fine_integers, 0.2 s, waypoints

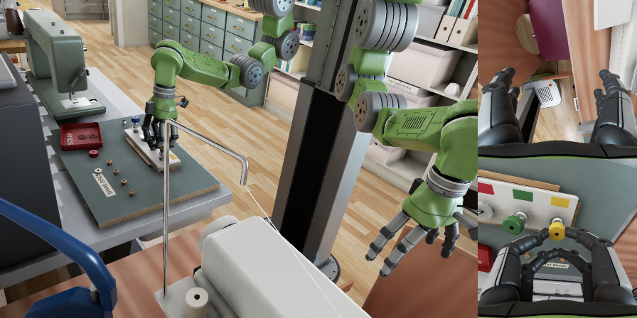R 486 -158 98, 14 3 -99, -17 99 0, 19, tips 18 -18 146, 18 17 146, -18 5 141, -18 -5 141. L 333 526 181, 0 0 -100, 96 -28 0, 126, tips 18 74 147, 18 -74 147, -18 -74 147, -18 74 147. Base. Camera 904 659 625, -58 -63 -52, -78 61 12
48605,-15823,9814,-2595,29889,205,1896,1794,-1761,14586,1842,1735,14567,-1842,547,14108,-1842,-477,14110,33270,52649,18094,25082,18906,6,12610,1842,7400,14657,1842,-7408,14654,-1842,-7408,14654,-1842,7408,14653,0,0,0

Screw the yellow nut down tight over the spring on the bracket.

48545,-16525,9861,3806,29771,-263,325,1894,1639,12586,1842,-2865,11367,-1842,-2653,11708,-1842,2723,11710,33259,52664,18089,25086,18908,4,12610,1842,7401,14657,1842,-7409,14653,-1842,-7408,14653,-1842,7408,14653,17,0,-1
